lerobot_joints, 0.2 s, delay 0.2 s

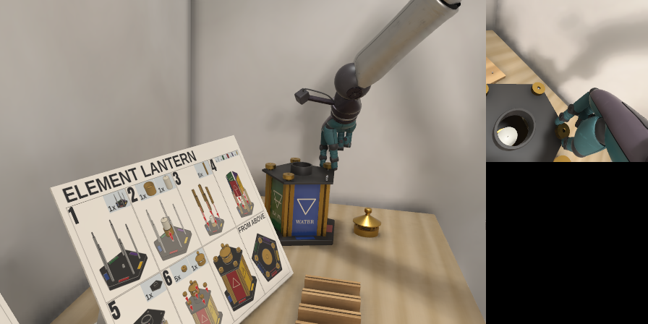R joints 10 25 -19 110 -45 29 89, 451 -284 967, 0 0 -100, 20 -98 0, 4, tips 3 30 124, 28 54 127, 7 45 71, -10 42 64, -21 41 57. Torso joints 684. Base. Camera 432 821 1255, 20 -94 -26, -98 -21 3
{"j1.pos": 10.5, "j2.pos": 25.1, "j3.pos": -19.4, "j4.pos": 110.3, "j5.pos": -45.1, "j6.pos": 29.1, "j7.pos": 89.0, "grip.pos": 5, "thumb_x.pos": 3.0, "thumb_y.pos": 29.8, "thumb_z.pos": 124.4, "index_x.pos": 27.9, "index_y.pos": 53.9, "index_z.pos": 126.7, "middle_x.pos": 6.7, "middle_y.pos": 44.7, "middle_z.pos": 71.2, "ring_x.pos": -9.8, "ring_y.pos": 41.7, "ring_z.pos": 63.7, "little_x.pos": -21.1, "little_y.pos": 40.9, "little_z.pos": 57.5, "t1.pos": 683.6, "forward.pos": 0.0, "left.pos": 0.0, "turn_left.pos": 0.0}

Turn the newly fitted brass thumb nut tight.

{"j1.pos": 10.5, "j2.pos": 25.1, "j3.pos": -19.4, "j4.pos": 110.4, "j5.pos": -45.1, "j6.pos": 29.0, "j7.pos": 89.1, "grip.pos": 0, "thumb_x.pos": 15.3, "thumb_y.pos": 34.5, "thumb_z.pos": 123.0, "index_x.pos": 20.4, "index_y.pos": 47.5, "index_z.pos": 123.5, "middle_x.pos": 6.7, "middle_y.pos": 44.7, "middle_z.pos": 70.4, "ring_x.pos": -9.9, "ring_y.pos": 41.7, "ring_z.pos": 63.9, "little_x.pos": -20.9, "little_y.pos": 40.9, "little_z.pos": 57.5, "t1.pos": 683.6, "forward.pos": 0.0, "left.pos": 0.0, "turn_left.pos": 0.0}
